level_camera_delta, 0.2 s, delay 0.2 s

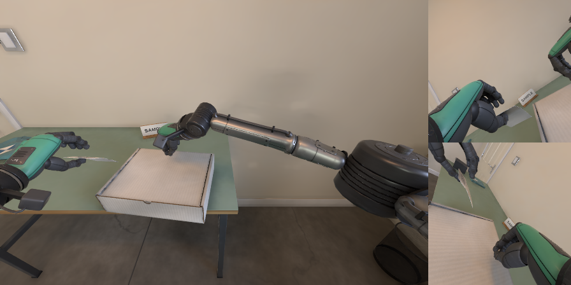R -152 313 411, -19 97 18, -74 -26 62, 0, tips 14 42 124, 21 51 126, 4 50 125, -12 51 122, -28 53 109. L -360 255 329, 0 67 74, 1 74 -67, 22, tips 15 -28 125, 21 -65 125, 4 -65 125, -12 -65 122, -27 -68 110. Base. Head 0 22. Camera 443, 0 56 83, 100 0 0

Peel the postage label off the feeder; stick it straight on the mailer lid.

R499499430510512510501t501503499i500497500m501499500r500500500l500500500 L500500500500500500501t499500500i500500500m500500500r500500500l500500500 B500500500 E499501
